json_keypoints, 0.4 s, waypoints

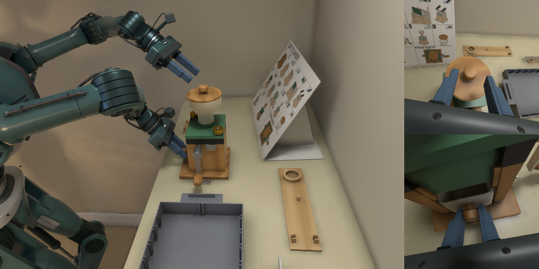R 524 -65 48, 58 -29 -76, -44 -90 0, 22. L 568 -77 305, 60 -50 -62, -65 -76 -1, 42. Base. Camera 345 -886 618, 24 82 -52, 94 -33 -8
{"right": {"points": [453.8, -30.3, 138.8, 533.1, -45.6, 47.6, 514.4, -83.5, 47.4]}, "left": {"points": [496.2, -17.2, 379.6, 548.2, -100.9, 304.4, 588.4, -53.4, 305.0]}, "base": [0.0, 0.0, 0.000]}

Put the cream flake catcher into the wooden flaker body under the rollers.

{"right": {"points": [457.3, -31.6, 138.5, 532.0, -56.9, 47.5, 523.1, -74.8, 47.5]}, "left": {"points": [496.3, -16.9, 379.9, 548.5, -100.7, 304.9, 588.7, -53.3, 305.6]}, "base": [0.0, 0.1, 0.000]}
